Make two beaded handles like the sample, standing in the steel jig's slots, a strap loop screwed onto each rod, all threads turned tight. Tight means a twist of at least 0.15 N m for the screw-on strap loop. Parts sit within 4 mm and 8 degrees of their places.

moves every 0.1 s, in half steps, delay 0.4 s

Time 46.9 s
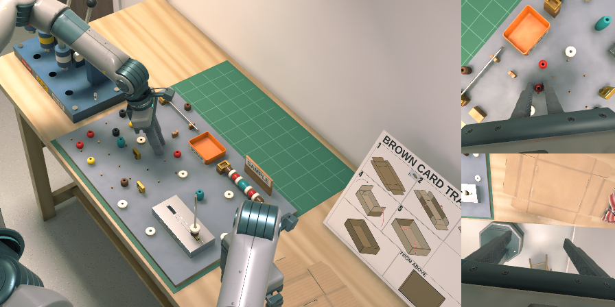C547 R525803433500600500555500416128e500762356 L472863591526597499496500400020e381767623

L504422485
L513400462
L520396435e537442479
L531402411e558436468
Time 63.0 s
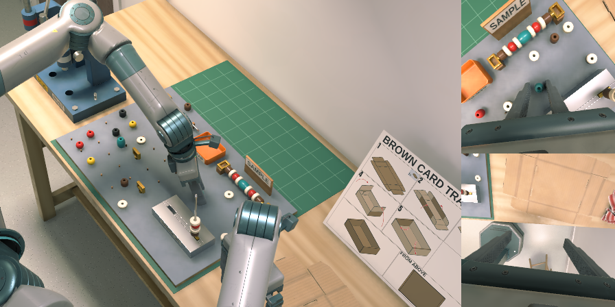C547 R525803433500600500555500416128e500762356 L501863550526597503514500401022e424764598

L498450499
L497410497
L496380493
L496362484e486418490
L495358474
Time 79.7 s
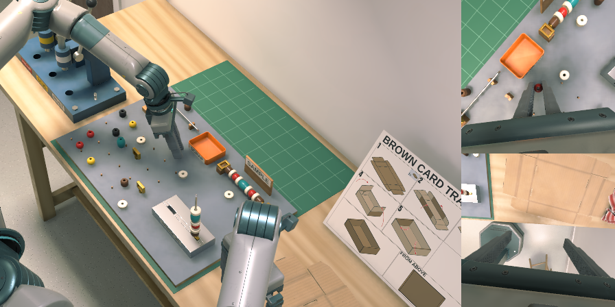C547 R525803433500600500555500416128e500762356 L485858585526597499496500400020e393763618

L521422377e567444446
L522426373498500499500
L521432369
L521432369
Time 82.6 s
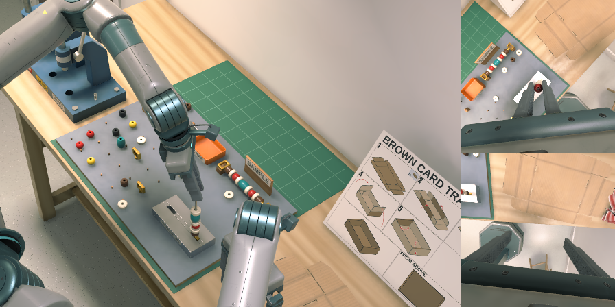C547 R525803433500600500555500416128e501762356 L499817514526597499496500400020e430735580

L498536501
L497560503
L497570503
L497560503
L496538501e509518496
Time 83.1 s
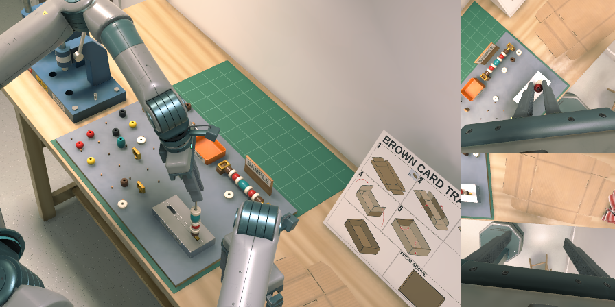C547 R525803433500600500555500416128e501762356 L499819514526597499496500400020e430736580

hold
hold
hold
L498498501
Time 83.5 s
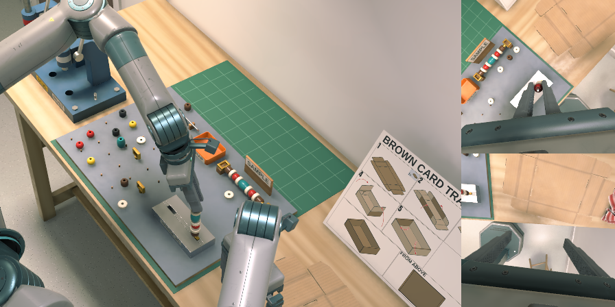C547 R526803433500600500555500416128e501762356 L499830514526597499496500400020e432742581

hold
hold
hold
L498498501500500500514
hold
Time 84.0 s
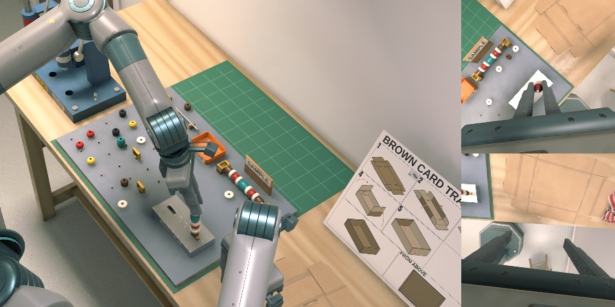C547 R525803433500600500555500416128e501762357 L499830514526597499496500400020e432741580

hold
hold
L508494500
L534486499500498500500
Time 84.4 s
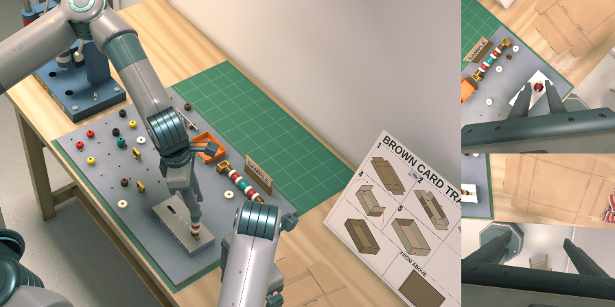C547 R525803433500600500555500416128e501762357 L499830514526597499496500400034e432741580

L562484502500494500500
L582494510500482500500
L590510519501470498500
L586526528501460498500
L578536534501454498500
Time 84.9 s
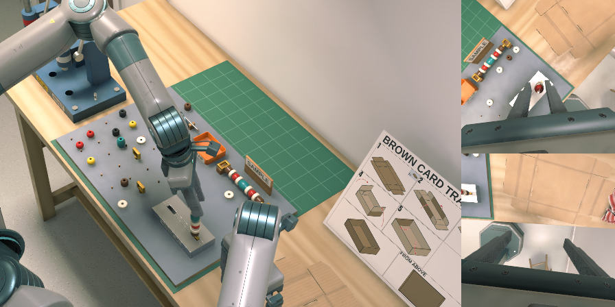C547 R525803433500600500555500416128e501762357 L502829514526597499497500400034e434742578

L567546537501452498500
L562552540501452498500
L555558542501452498500
L552562543501452498500
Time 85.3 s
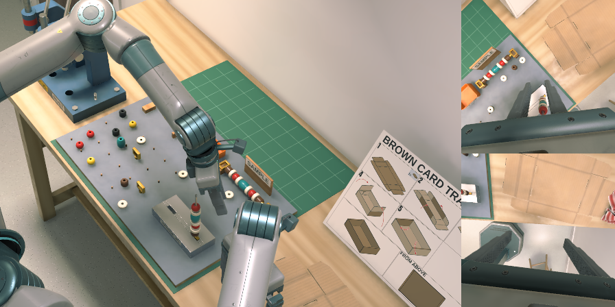C547 R526803433500600500555500416128e501762357 L519832518525597504516500401034e440747571

L550566545501452498500
L548566544502456499500
L543562541502468499500
L533550532503480497500
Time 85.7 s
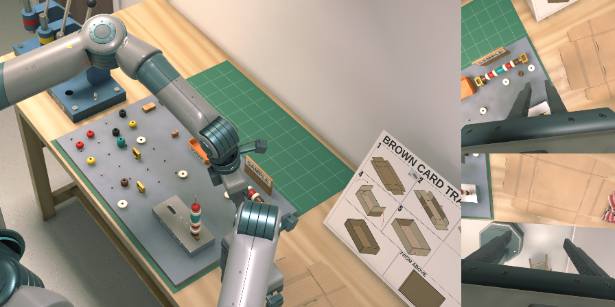C547 R525803433500600500555500416128e501762357 L529841525523597510543500410034e445754565

L519530520501490496500
hold
hold
hold
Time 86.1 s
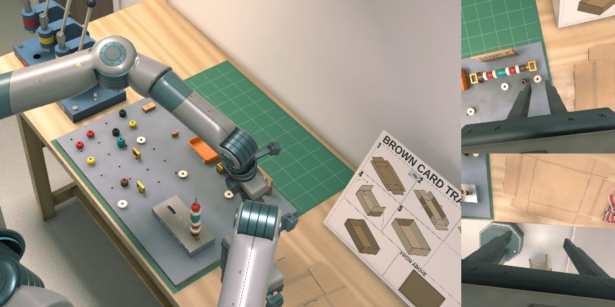C547 R526803433500600500555500416128e501762357 L536851531520597515559500420034e450764559

hold
L496530499
L496558499
L496564499
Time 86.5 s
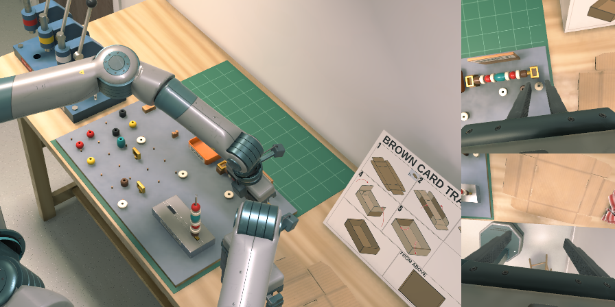C547 R525803433500600500555500416128e501762357 L538854532521597516562500421034e450765559

L498546499
L498522499
L496508501500500500500
hold
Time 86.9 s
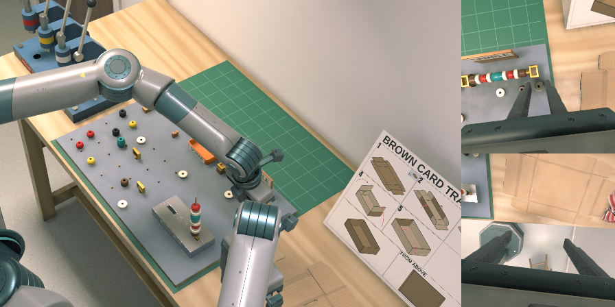C547 R526803433500600500555500416128e501762357 L538862532520597516562500421034e451770558

hold
hold
L498498499500500500466
hold
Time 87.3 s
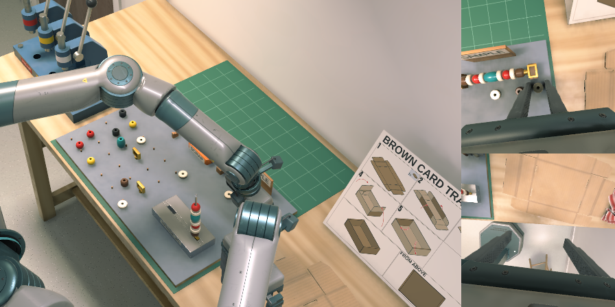C547 R525803433500600500555500416128e501762357 L537864532520597516562500421034e451772558

hold
hold
L496480501
L494448500
L485412496
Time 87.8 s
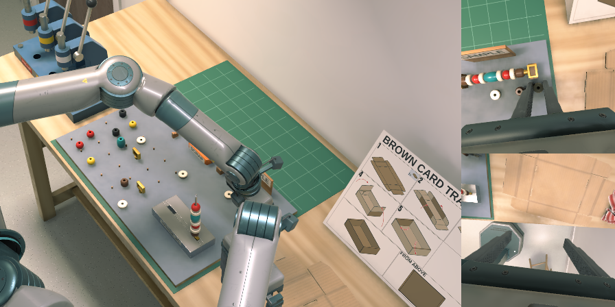C547 R525803433500600500555500416128e501762357 L538864532520597516562500421024e451772558

L468386487e483416516
L446378477
L427378472
L413384464
